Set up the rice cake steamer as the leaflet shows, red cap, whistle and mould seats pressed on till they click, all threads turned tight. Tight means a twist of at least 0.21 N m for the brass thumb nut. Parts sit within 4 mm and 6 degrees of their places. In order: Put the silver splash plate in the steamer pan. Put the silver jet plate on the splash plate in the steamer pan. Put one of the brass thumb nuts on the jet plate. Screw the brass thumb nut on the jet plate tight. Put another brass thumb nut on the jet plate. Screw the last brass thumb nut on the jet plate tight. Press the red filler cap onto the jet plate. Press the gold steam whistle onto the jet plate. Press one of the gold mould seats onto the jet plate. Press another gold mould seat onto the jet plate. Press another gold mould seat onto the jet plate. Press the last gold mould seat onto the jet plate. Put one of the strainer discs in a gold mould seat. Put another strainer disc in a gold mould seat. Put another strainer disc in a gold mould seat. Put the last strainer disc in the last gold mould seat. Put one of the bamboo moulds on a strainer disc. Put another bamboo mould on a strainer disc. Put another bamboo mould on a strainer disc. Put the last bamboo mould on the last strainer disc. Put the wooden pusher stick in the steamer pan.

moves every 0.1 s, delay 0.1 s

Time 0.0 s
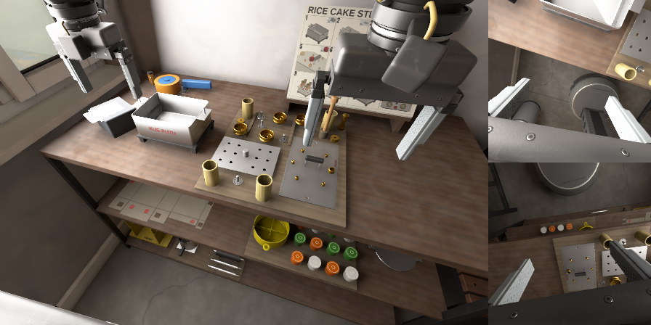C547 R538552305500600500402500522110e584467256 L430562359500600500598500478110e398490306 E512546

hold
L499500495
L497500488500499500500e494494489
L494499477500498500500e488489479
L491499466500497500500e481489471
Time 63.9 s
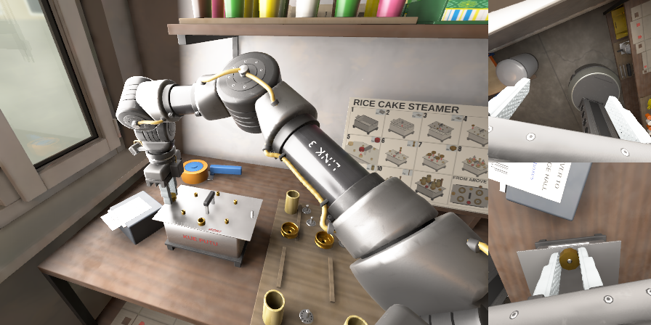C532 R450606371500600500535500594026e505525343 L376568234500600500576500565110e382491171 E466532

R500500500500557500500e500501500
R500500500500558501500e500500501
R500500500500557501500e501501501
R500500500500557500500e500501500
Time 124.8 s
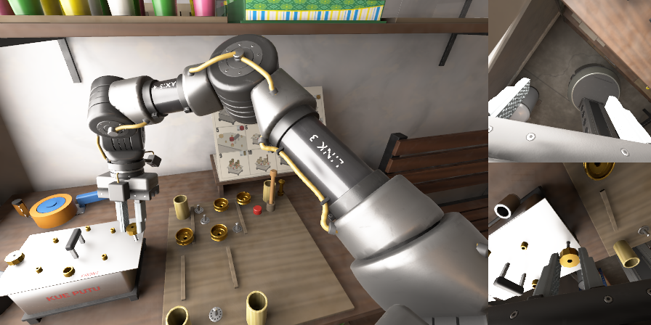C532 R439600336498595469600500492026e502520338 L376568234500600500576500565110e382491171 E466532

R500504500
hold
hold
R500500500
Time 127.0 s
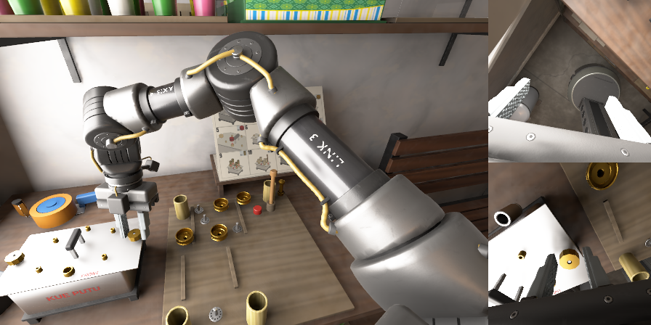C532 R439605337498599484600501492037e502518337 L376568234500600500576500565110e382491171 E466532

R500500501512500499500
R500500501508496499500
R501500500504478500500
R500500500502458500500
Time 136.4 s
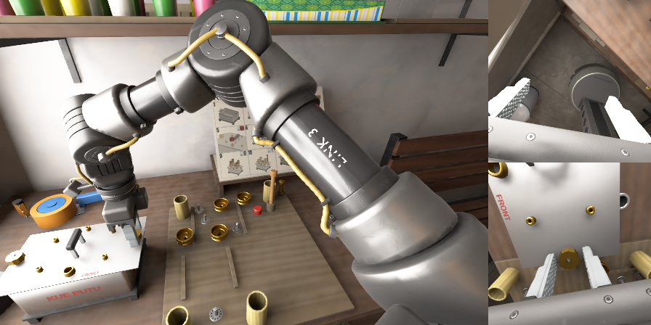C532 R439605337500600500452500588038e498510328 L376568234500600500576500565110e382491171 E466532

R501500500500442500500e501501502
R500500500501443500500e500499500
R500500500501443500500
R500500500500448500500
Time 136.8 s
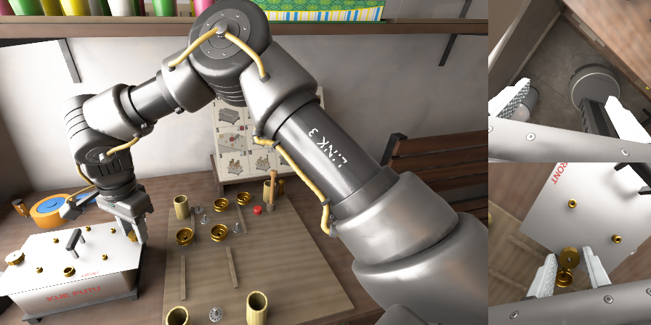C532 R439605337499600500403499525038e498510329 L376568234500600500576500565110e382491171 E466532

R500499500500468500500
R500500500500488500500
hold
R500500500500500500462
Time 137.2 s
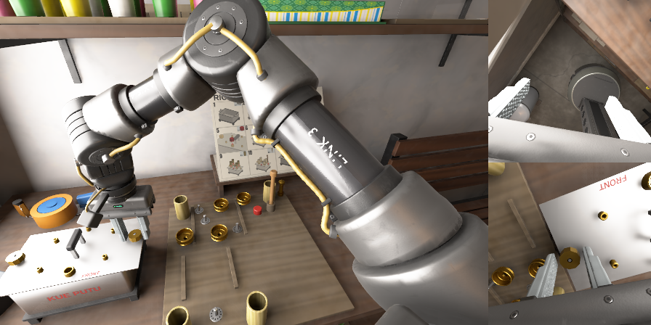C532 R439605337499600500401500486038e498508327 L376568234500600500576500565110e382491171 E466532

hold
hold
hold
hold
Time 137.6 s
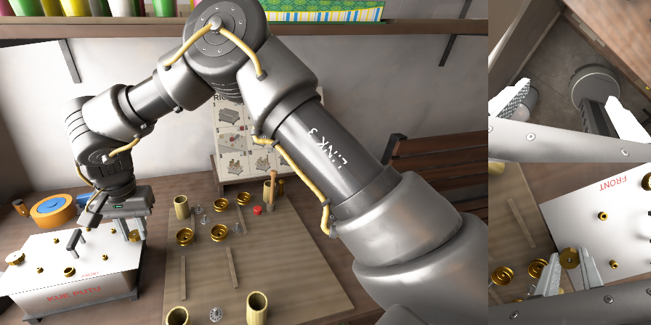C532 R439605337500600500401500486026e498508327 L376568234500600500576500565110e382491171 E466532

hold
R501500500500505500500
R501500500500525500500
R501500500499546500500
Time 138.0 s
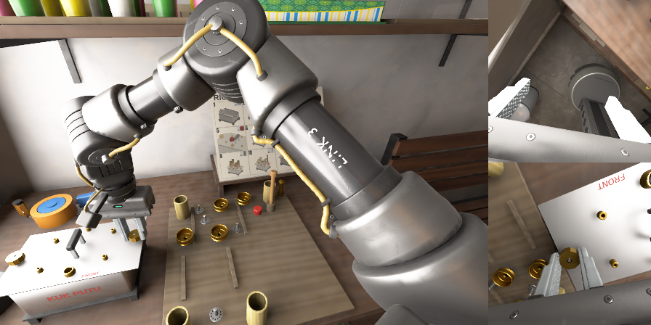C532 R439605337499600500400500492026e498508327 L376568234500600500576500565110e382491171 E466532

R501500500499556500500
R501500500500558500500
R500500500500558500500
R500500500499559500500
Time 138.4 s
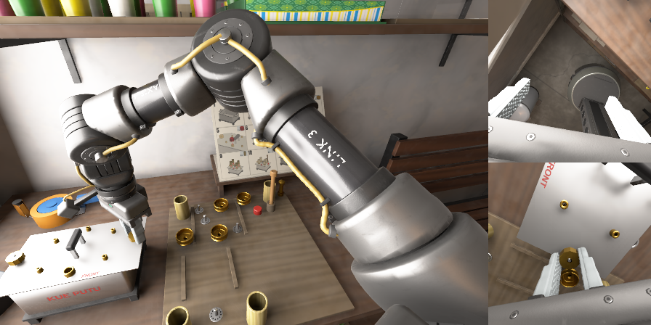C532 R439606337500600500424500564026e499512331 L376568234500600500576500565110e382491171 E466532

R500500500500558501500
R500500500500558501500
R500500501499558501500
R500500501499557501500e501506504
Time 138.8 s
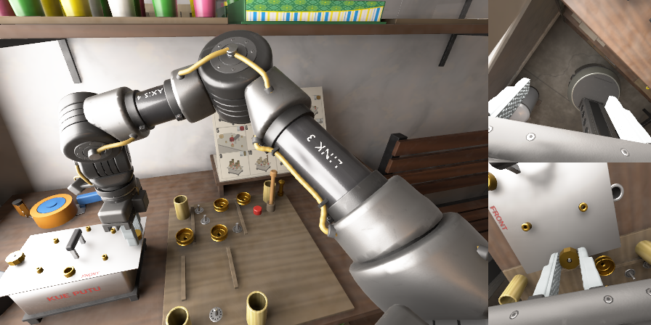C532 R439606337500600500495500600026e499518335 L376568234500600500576500565110e382491171 E466532

R500500501500558500500
R500500501500558500500e500501500
R500500501500558500500e501500501
R500500501500558500500e500498499
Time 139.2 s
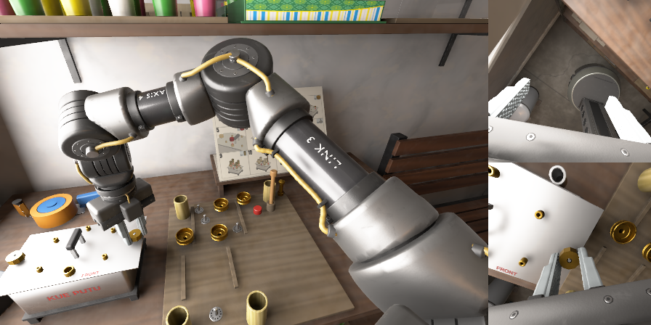C532 R439605337500600500577500564026e499520336 L376568234500600500576500565110e382491171 E466532

R500500501500558500500e501499500
R500500502500558500500e501499499
R500500502500558500500e501500500
R501500502500558501500e501500501
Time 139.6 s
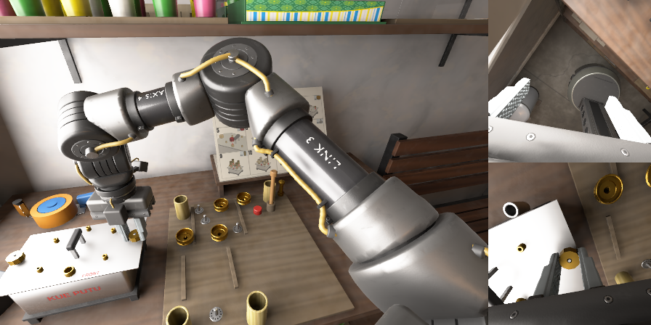C532 R439605337500600500600500499026e499520336 L376568234500600500576500565110e382491171 E466532

R501500502500559501500e501498500
R501500502500558500500e501500500
R502500502500558500500e501499500
R502500502500558500500
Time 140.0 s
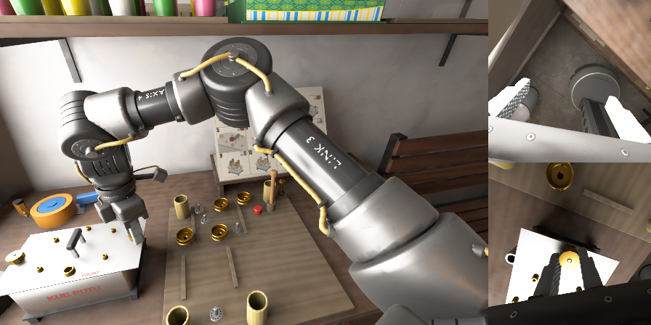C532 R439605337500600500558500419026e499520336 L376568234500600500576500565110e382491171 E466532

R502500502500558500500e501499501
R502500502500558500500e501498500
R502500501500557500500e501497499
R502500501500557500500
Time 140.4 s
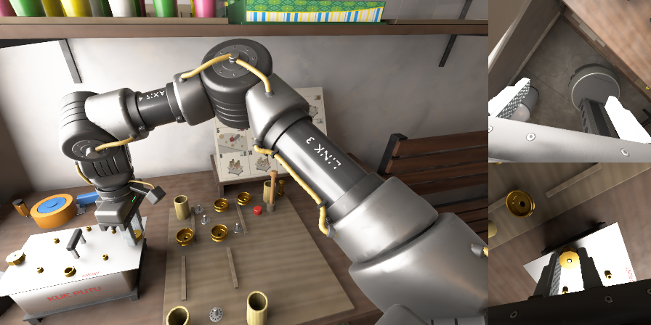C532 R439606337500600500490500400026e499520337 L376568234500600500576500565110e382491171 E466532

R502500501500558500500e501501501 L501499501
R502500501499554500500
R501500500500533500500
hold
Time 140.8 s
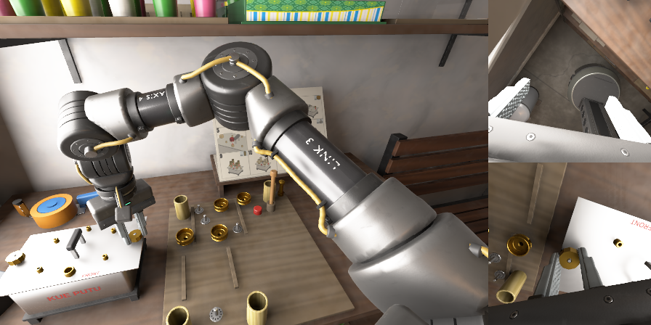C532 R439606337500600500423500436026e499522337 L376568234500600500576500565110e382491171 E466532

hold
R501500500500500500500
L500500499
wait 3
R501500500500500500512
hold
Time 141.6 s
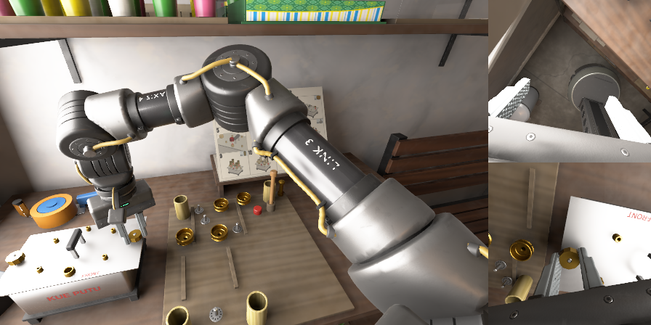C532 R439606337500600500422500438026e499522337 L376568234500600500576500565110e382491171 E466532

hold
hold
R500500500500494500500
R500499500500475500500e501492496
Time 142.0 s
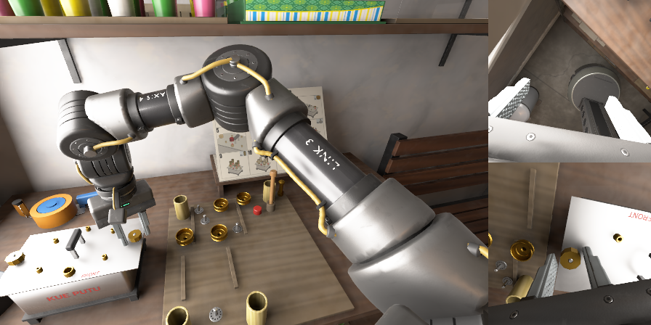C532 R439606337500600500422500438038e499522337 L376568234500600500576500565110e382491171 E466532

R500499500500455500500
R500499500500444500500
R500500499500443500500e500487492
R500500500500444500500
